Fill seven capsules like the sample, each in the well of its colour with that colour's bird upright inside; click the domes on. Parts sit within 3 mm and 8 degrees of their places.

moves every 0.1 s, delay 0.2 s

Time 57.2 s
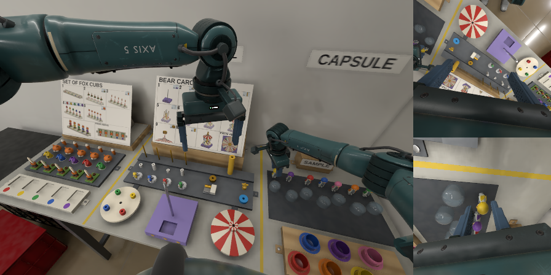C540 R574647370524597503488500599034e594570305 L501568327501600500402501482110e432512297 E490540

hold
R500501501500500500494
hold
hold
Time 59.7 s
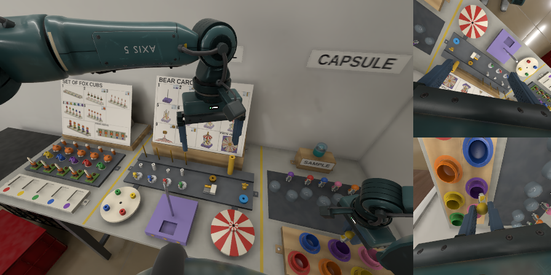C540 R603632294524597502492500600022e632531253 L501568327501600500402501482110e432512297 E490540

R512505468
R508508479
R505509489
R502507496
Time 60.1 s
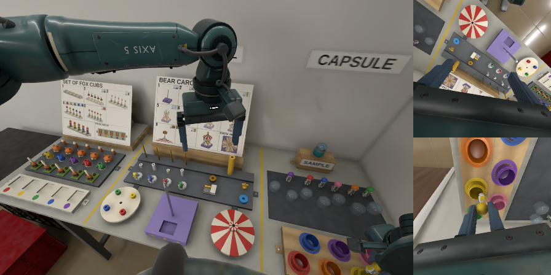C540 R608634280524597502493499600022e631523246 L501568327501600500402501482110e432512297 E490540

hold
hold
hold
R499506500500501499500
R499513500
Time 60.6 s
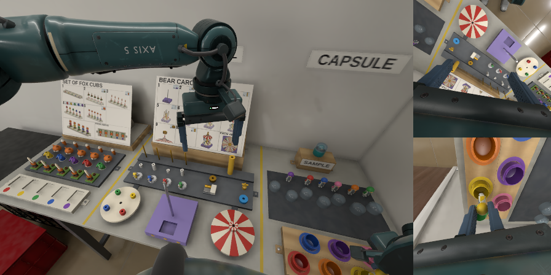C540 R608636278524597502493500600022e631524246 L501568327501600500402501482110e432512297 E490540

R499517500
R500518501500501500500
R500515500
R500511500
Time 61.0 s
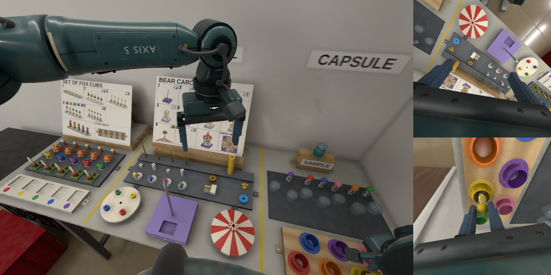C540 R608641278525597501494500600022e631529251 L501568327501600500402501482110e432512297 E490540

R500507500
R500503500500500500513
hold
R500500500
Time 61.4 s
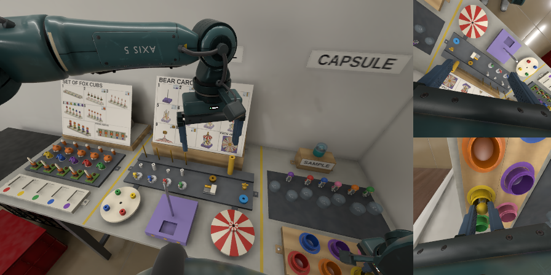C540 R608646278525597501495500600023e632532253 L501568327501600500402501482110e432512297 E490540

hold
hold
R500491501
R499482504
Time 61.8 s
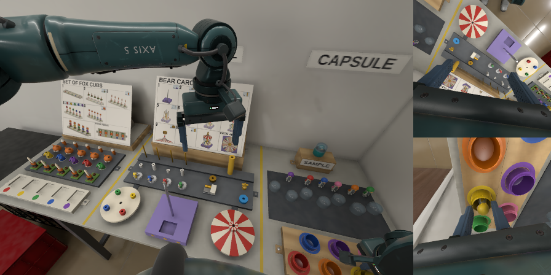C540 R608646278525597501495500600035e632532253 L501568327501600500402501482110e432512297 E490540

R496479516500501501500
R493481528
R491487540500502500500
R489494548
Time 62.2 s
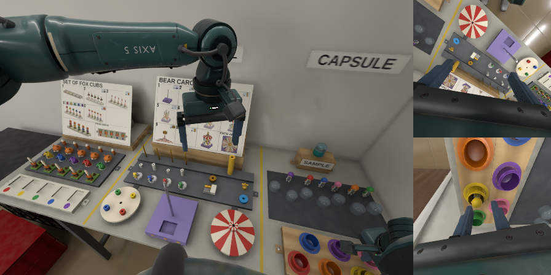C540 R607637285524597501496500600035e632529251 L501568327501600500402501482110e432512297 E490540

R488497552500502500500
R488499552
R488500552500502500500
R488501551500502500500
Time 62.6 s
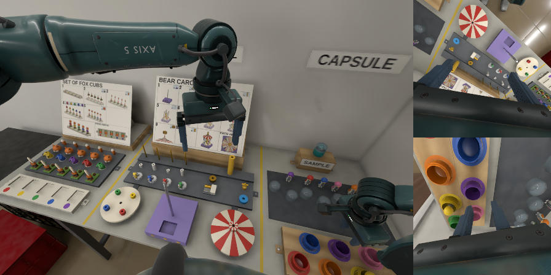C540 R601636308524597500499500600035e631541262 L501568327501600500402501482110e432512297 E490540

R488502551
R489502550500501500500e484522534
R488502550500502500500
R488502552501502500500
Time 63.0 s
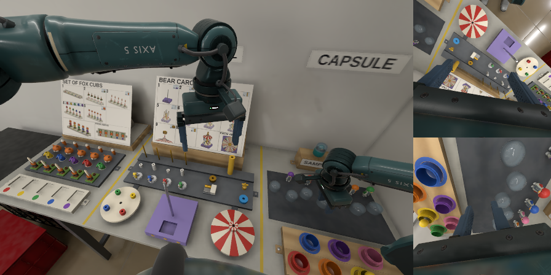C540 R596636330524597499501501600035e625553276 L501568327501600500402501482110e432512297 E490540

R488503551501502500500
R489504550
R490504544500501500500
R492505534500501500500
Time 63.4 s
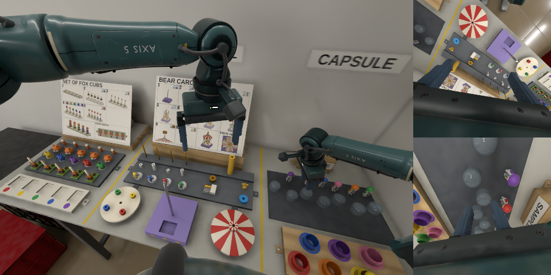C540 R591638353524597499504500600035e613561292 L501568327501600501402501483110e432512297 E490540

R495506523501501500500
R497506514
R499504506
R500502502
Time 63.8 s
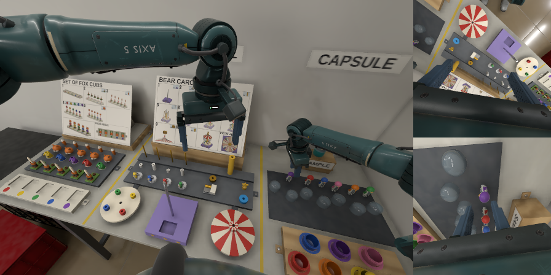C540 R588640365524597498505500600035e604564300 L501568327501600500402501482110e432512297 E490540

hold
hold
R500507500
R500513500
R500514500
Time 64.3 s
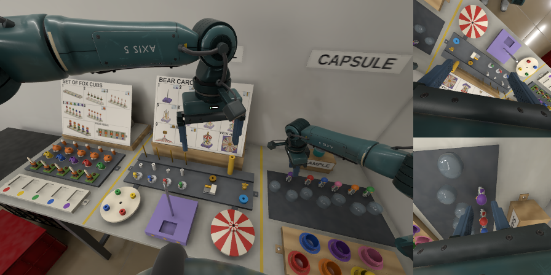C540 R588641365524597499505500600035e603565300 L501568327501600500402501482110e432512297 E490540

R500512500
R499508500
R500505500500500500483
hold
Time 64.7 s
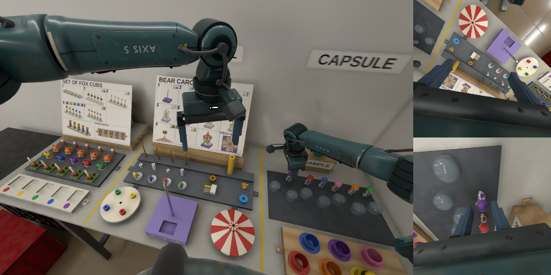C540 R588646365524597499505500600035e601567301 L501568327501600500402501482110e432512297 E490540

R500501500
R500501500
hold
R500501500500500500495
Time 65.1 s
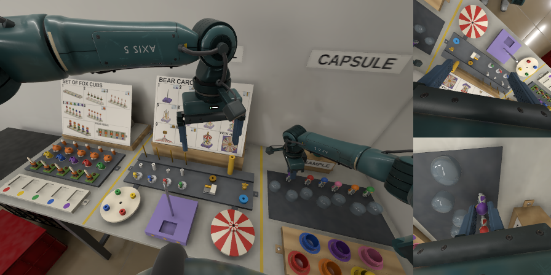C540 R588647365524597499505500600022e601567301 L501568327501600500402501482110e432512297 E490540

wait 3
R500493500
R500484497
R503478488500499500500
R505478476500497500500
R508482465500495500500
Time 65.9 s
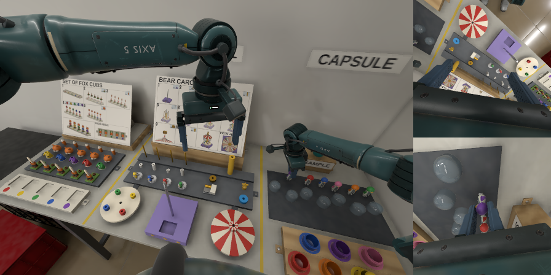C540 R588643364524597499505500600022e605565299 L501568327501600500402501482110e432512296 E490540

R509488457500495500500
R510493453499495500500
R510496453499494500500
R510498452499494500500
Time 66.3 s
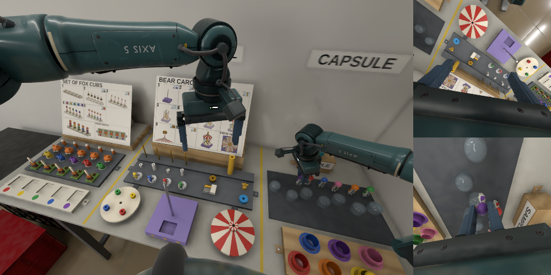C540 R591636348524597501498499600022e618558286 L501568327501600500402501482110e432512297 E490540

R510498452500495500500
R510499452500495500500
R510499453499494500500
R510500453499494500500
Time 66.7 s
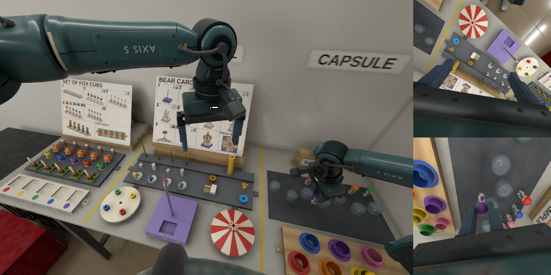C540 R596634326524597504489499599022e628548271 L501568327501600500402501482110e432512297 E490540

R509500454500495500500
R508501459500495500500
R507502468500496500500
R505504478499498500500
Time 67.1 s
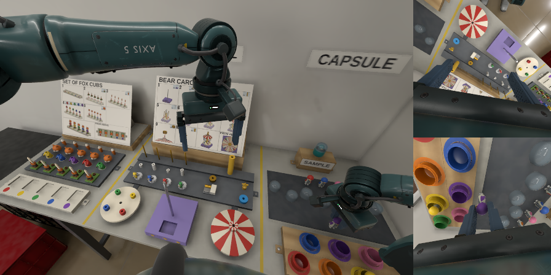C540 R600634306524597505481499598022e631537258 L501568327501600500402501482110e432512297 E490540

R503505486499499500500
R501503494
R500501498
hold
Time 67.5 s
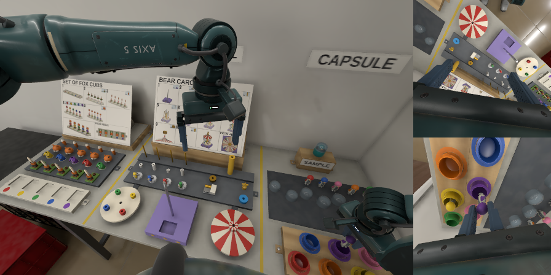C540 R602636297524597505477500597022e632534255 L501568327501600500402501482110e432512297 E490540

hold
R499507500
R499513500
R500517500500501500500
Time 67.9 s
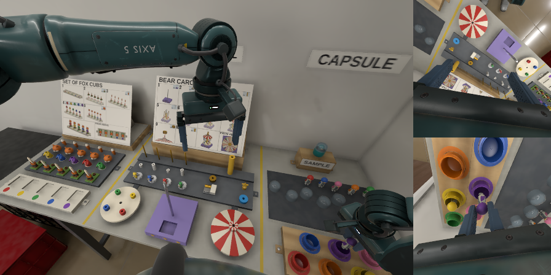C540 R602637297523597505477500597022e632535256 L501568327501600500402501482110e432512297 E490540

R500518500500502500500
R500515500
R500511500
R500506501501501500500
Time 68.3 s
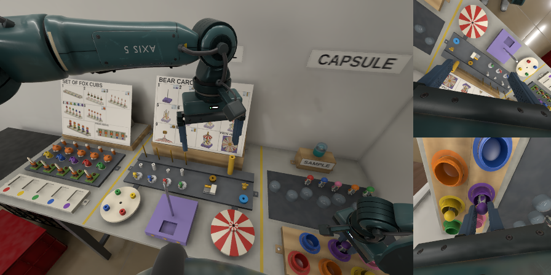C540 R602644297524597505479500598022e631539260 L501568327501600500402501483110e432512297 E490540

R500503500500501500513
R500502500500500500500
R500501500
hold
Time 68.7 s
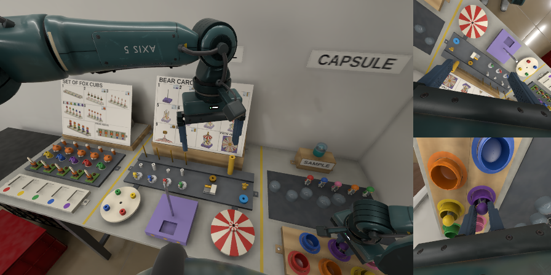C540 R602646297524597505480500598032e631541260 L501568327501600500402501482110e432512297 E490540

hold
hold
hold
hold
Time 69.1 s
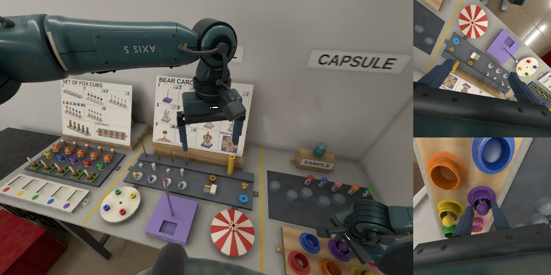C540 R602646297524597505480500598035e631540260 L501568327501600500402501482110e432512297 E490540

hold
R500491501
R500482504500501500500
R501479514500503500500
R502480527500505500500
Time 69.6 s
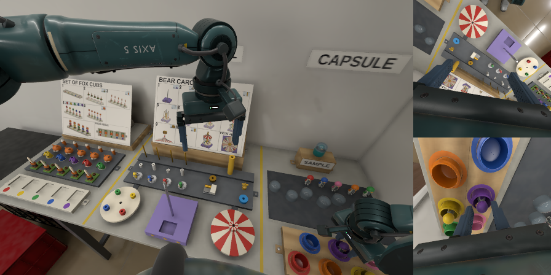C540 R602642298524597505480500598035e631538259 L501568327501600500402501482110e432512297 E490540

R503487540500508500500
R504494548499510501500
R504498551499510501500
R504500552500510500500e489523531
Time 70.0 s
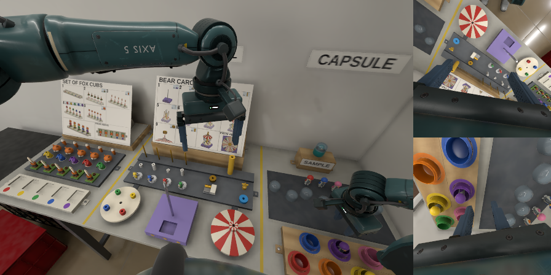C540 R603636314524597502492500600035e630543264 L501568327501600500402501482110e432512297 E490540

R503502551501510500500e486521533
R503502553501509500500
R504504552500509500500
R504505550500510500500
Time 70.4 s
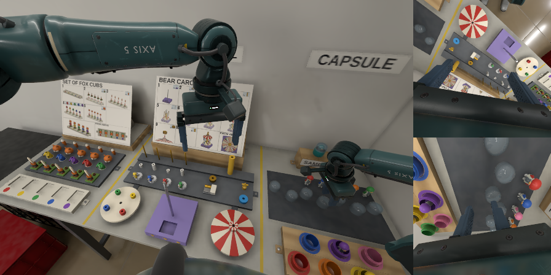C540 R605637337524597498507500600035e624553278 L501568327501600500402501482110e432512297 E490540

R503505543501509500500
R502505536501507499500
R502506524501504499500
R502507515501502500500
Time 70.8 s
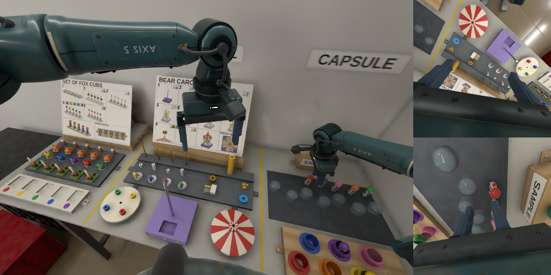C540 R606639357523597495520501598035e613560292 L501568327501600500402501482110e432512297 E490540

R502505507
hold
hold
hold
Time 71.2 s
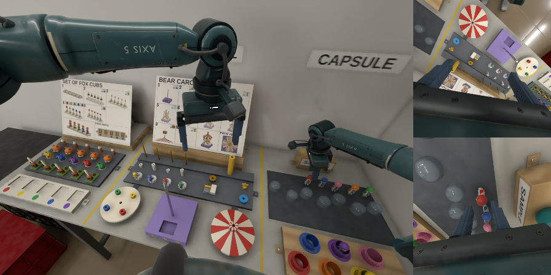C540 R606641361523597495522500598035e610562295 L501568327501600500402501482110e432512297 E490540

R500507499
R499512499500501500500
R499513499
R500512500
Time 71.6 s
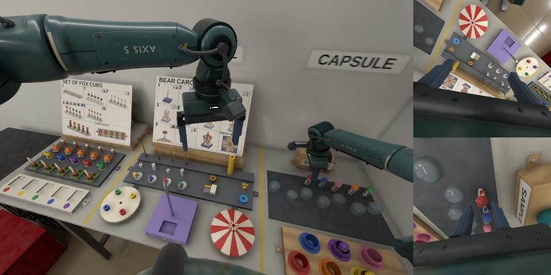C540 R606643361523597495522500597035e609563295 L501568327501600500402501482110e432512297 E490540

R500508500
R500505500500500499484
R500503500
R500502500
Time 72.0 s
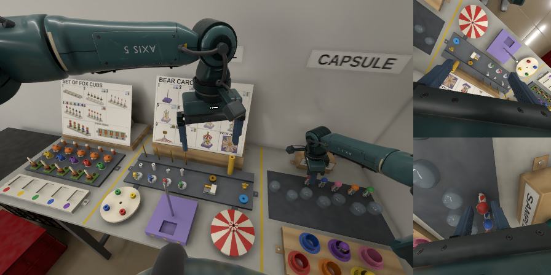C540 R606647361524597495523500597031e608565296 L501568327501600500402501482110e432512297 E490540

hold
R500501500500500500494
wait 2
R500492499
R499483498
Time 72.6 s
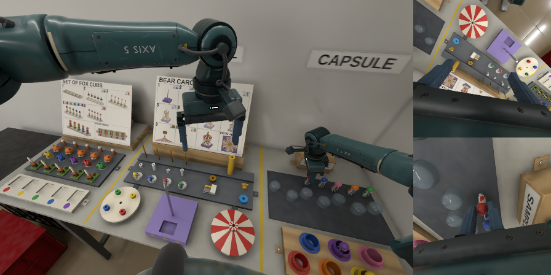C540 R606647361524597495523500597022e608565296 L501568327501600500402501482110e432512297 E490540

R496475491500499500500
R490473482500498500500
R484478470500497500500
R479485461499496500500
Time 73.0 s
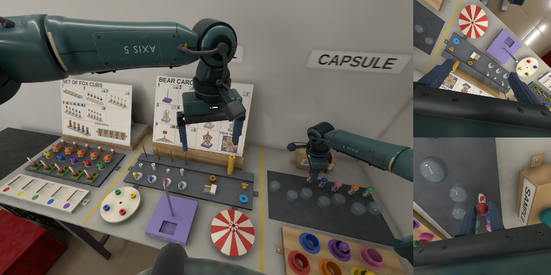C540 R604638357524597496521499598024e614560292 L501568327501600500402501482110e432512297 E490540

R477492457499495500500
R476496456499495500500
R476498455499496500500
R476499455499496500500
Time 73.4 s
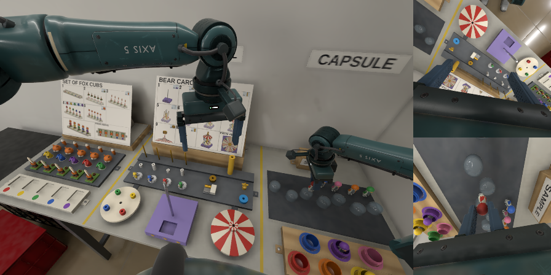C540 R594633338524597497514499599022e621555282 L501568327501600500402501482110e432512297 E490540

R476501456500495500500
R475501455500495500500
R475501456499496500500
R475502455499496500500
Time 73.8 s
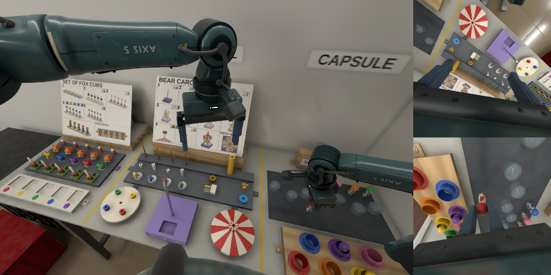C540 R583633318524597499507499600022e625553276 L501568327501600500402501482110e432512297 E490540

R476503455500495500500
R477503457500495500500
R479503462500496500500
R483503470500497500500
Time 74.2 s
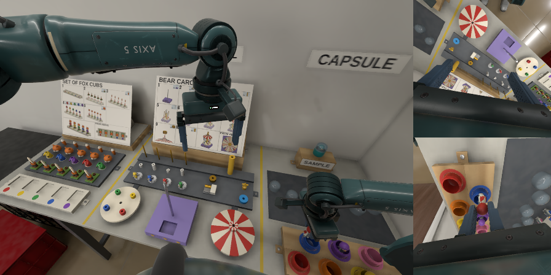C540 R572634298524597501500499600022e625554274 L501568327501600500402501482110e432512297 E490540

R488505479e495507506
R493506488499499500500
R496504495
hold
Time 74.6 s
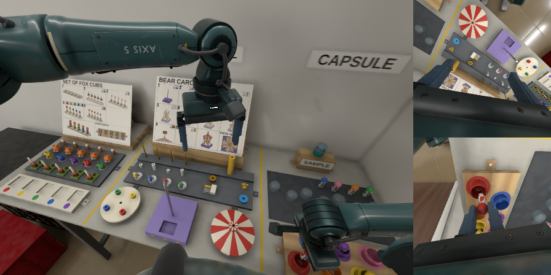C540 R567636288524597501497500600022e624558276 L501568327501600500402501482110e432512297 E490540

hold
hold
R500506500
R500513500
R500517500500501500500
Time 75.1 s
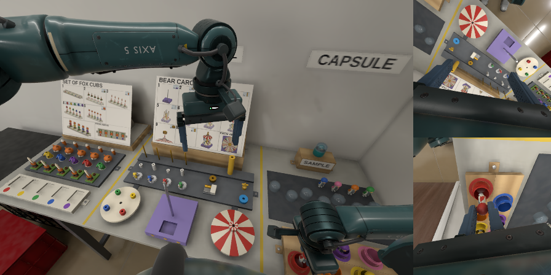C540 R567636288524597501497500600022e623559276 L501568327501600500402501482110e432512297 E490540

R500518500
R500515500501501500500
R500511500
R500507500500501500500
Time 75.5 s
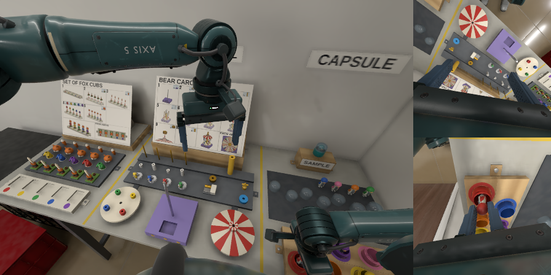C540 R567644288524597500498500600022e622562277 L501568327501600500402501482110e432512297 E490540

R500503500500501500513
hold
R500501500
hold
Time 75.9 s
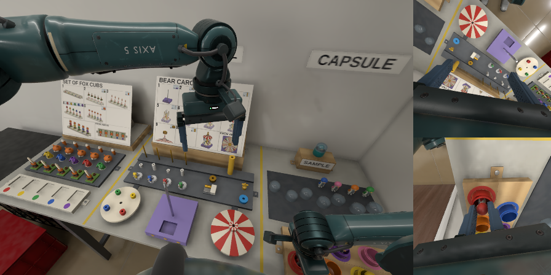C540 R567646288524597501499499600029e622563277 L501568327501600500402501482110e432512297 E490540

hold
hold
hold
hold
R501491500
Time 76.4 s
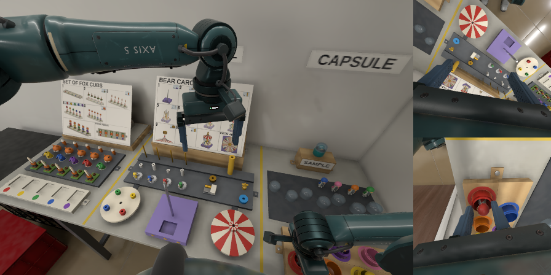C540 R567646288524597501499499600035e621563277 L501568327501600500402501482110e432512297 E490540

R503483503
R510480512499499500500
R518481523
R525487532500498500500
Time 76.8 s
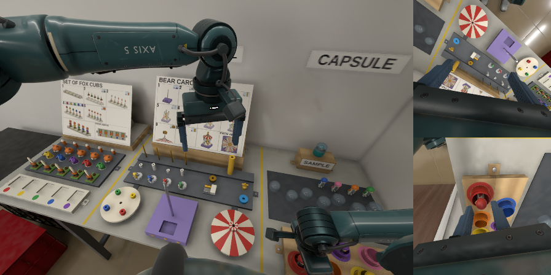C540 R569640290524597501498500600035e624559276 L501568327501600500402501482110e432512297 E490540

R529493539
R531497541500498501500
R532499541
R532499541500498500500
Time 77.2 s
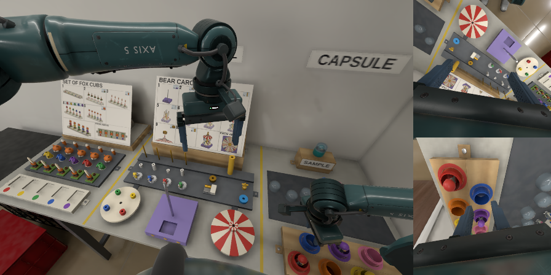C540 R581636307524597501496500600035e627551272 L501568327501600500402501482110e432512297 E490540

R531500541
R531501541500498500500
R531502541500498500500
R531502541500498500500
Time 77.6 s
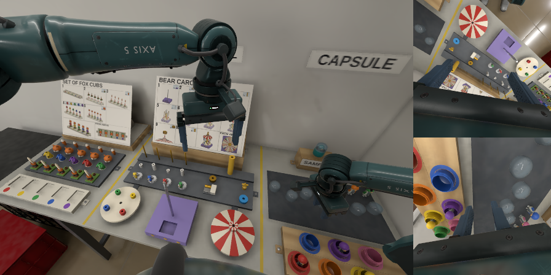C540 R595636325524597502493500600035e626551273 L501568327501600500402501482110e432512297 E490540

R531503542500498500500
R531503541500498500500
R530503540501498500500
R527504535501498500500
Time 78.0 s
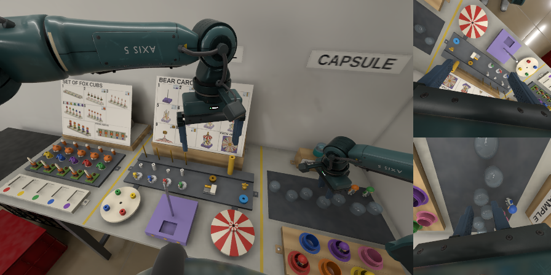C540 R609638344524597502490501600035e623554280 L501568327501600500402501482110e432512297 E490540

R522504529
R514505519500499500500
R508506512
R504504505
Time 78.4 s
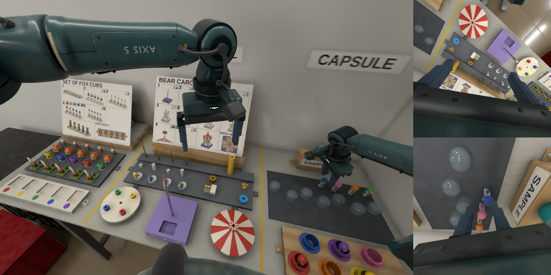C540 R619640357524597502488501599035e618558287 L501568327501600500402501482110e432512297 E490540

hold
hold
R500500500
R500501500
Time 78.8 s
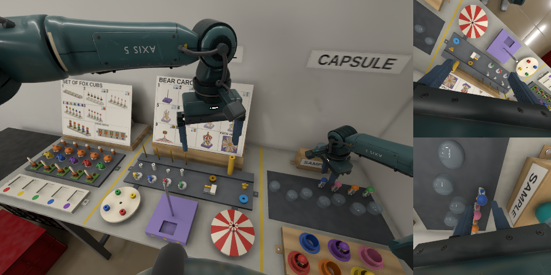C540 R620640358524597503488500599035e617559288 L501568327501600500402501482110e432512297 E490540

R500507501
R500512500
R500513500e497501503
R500512500
R500508501
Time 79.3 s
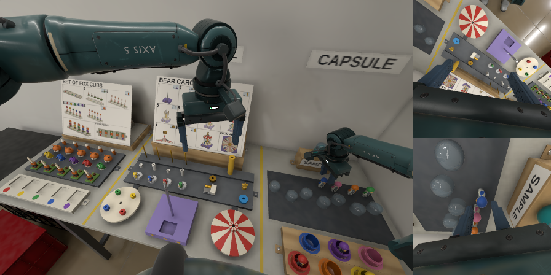C540 R620644358524597503488500599035e616560289 L501568327501600500402501482110e432512297 E490540

R500505500500500500483
R500503500
hold
hold
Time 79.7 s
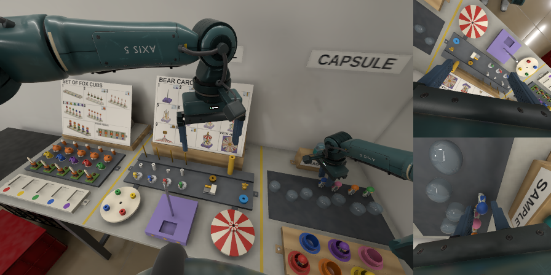C540 R620647358524597503488500599026e615561290 L501568327501600500402501482110e432512297 E490540

hold
R499493499500500500495
R498484497
R494477490
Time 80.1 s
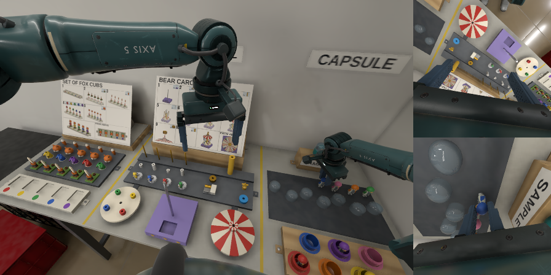C540 R619646358524597503488500599022e615561289 L501568327501600500402501482110e432512297 E490540

R487477481500499500500
R481481471
R476487465500499500500
R473491461
